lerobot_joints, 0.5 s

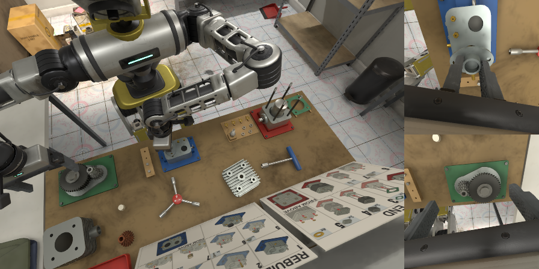R joints -4 89 26 131 -77 107 -137, 283 -349 225, 0 0 -100, 0 -100 0, 110. L joints 102 8 -105 115 96 -74 -11, 288 -29 111, 0 1 -100, 90 -44 -1, 26. Torso joints 391. Base. Camera 590 -49 736, -40 21 -89, 47 88 -1
{"right_j1.pos": -3.9, "right_j2.pos": 88.6, "right_j3.pos": 25.5, "right_j4.pos": 130.9, "right_j5.pos": -76.6, "right_j6.pos": 107.1, "right_j7.pos": -137.5, "right_grip.pos": 100, "left_j1.pos": 101.8, "left_j2.pos": 7.5, "left_j3.pos": -104.6, "left_j4.pos": 115.1, "left_j5.pos": 95.6, "left_j6.pos": -73.6, "left_j7.pos": -11.0, "left_grip.pos": 23, "t1.pos": 390.7, "forward.pos": 0.0, "left.pos": 0.0, "turn_left.pos": 0.0}

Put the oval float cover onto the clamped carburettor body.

{"right_j1.pos": -3.9, "right_j2.pos": 88.6, "right_j3.pos": 25.5, "right_j4.pos": 130.9, "right_j5.pos": -76.6, "right_j6.pos": 107.1, "right_j7.pos": -137.5, "right_grip.pos": 100, "left_j1.pos": 100.4, "left_j2.pos": 7.3, "left_j3.pos": -106.0, "left_j4.pos": 115.0, "left_j5.pos": 93.6, "left_j6.pos": -72.5, "left_j7.pos": -10.9, "left_grip.pos": 14, "t1.pos": 390.7, "forward.pos": 0.0, "left.pos": 0.0, "turn_left.pos": 0.0}
